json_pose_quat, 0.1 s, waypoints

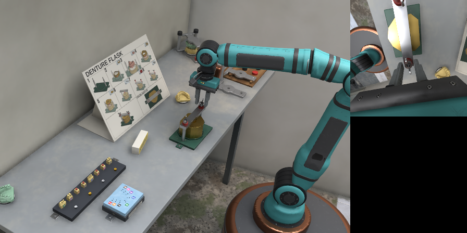R 438 225 124, 0 0 -100, 93 37 0, 28. Camera -508 1388 1142, 55 -59 -59, -69 -72 8
{"arm": {"position": [0.438, 0.225, 0.124], "rotation": [0.002, -0.560, -0.829, 0.000], "gripper": 0.028}}

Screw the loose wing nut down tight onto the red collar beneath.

{"arm": {"position": [0.447, 0.229, 0.147], "gripper": 0.000}}
